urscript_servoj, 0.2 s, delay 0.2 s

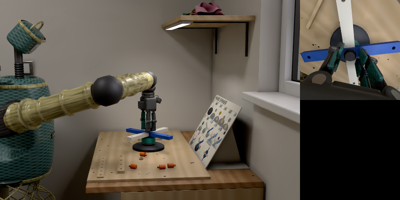R joints 109 27 84 105 -73 -88 -130, 667 32 122, 1 0 -100, 45 -89 0, 41. Torso joints 456. Camera 696 -1839 519, -1 99 -14, 100 1 -1
servoj([1.9020, 0.4774, 1.4673, 1.8401, -1.2795, -1.5405, -2.2623])
rq_move(162)
set_torso([0.456])

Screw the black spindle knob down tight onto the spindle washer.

servoj([1.9035, 0.4765, 1.4664, 1.8389, -1.2775, -1.5398, -2.2526])
rq_move(201)
